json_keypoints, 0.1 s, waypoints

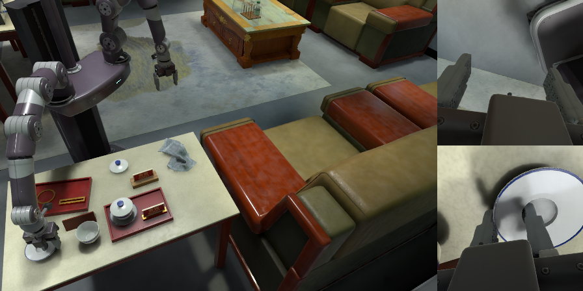R 333 -629 641, -1 0 -100, -80 -60 0, 36. L 296 260 825, 1 0 -100, -53 -85 -1, 94. Base. Camera 1059 -822 1692, -26 65 -71, 91 42 5
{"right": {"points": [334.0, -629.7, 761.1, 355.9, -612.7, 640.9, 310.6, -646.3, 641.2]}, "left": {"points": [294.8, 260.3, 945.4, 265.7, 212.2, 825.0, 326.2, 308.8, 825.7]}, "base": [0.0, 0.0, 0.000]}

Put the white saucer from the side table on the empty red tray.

{"right": {"points": [308.2, -597.7, 811.1, 315.5, -591.3, 691.0, 299.2, -603.5, 691.1]}, "left": {"points": [295.2, 261.3, 945.7, 265.6, 213.4, 825.3, 326.9, 309.6, 826.0]}, "base": [0.4, 0.1, 0.000]}
